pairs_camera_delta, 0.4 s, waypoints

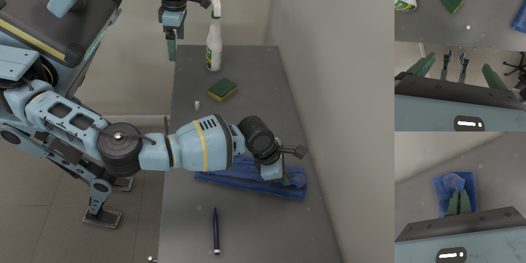R 245 133 841, 52 61 60, -15 76 -64, 4. L -62 -261 921, -1 66 75, -15 74 -66, 110. Camera 753, 1 -66 -75

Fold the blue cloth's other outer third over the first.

R: position x=+1 y=-12 z=-15 rotation rx=-1.1 ry=+4.8 rz=-4.9 grip=+2 | L: position x=+0 y=+0 z=+0
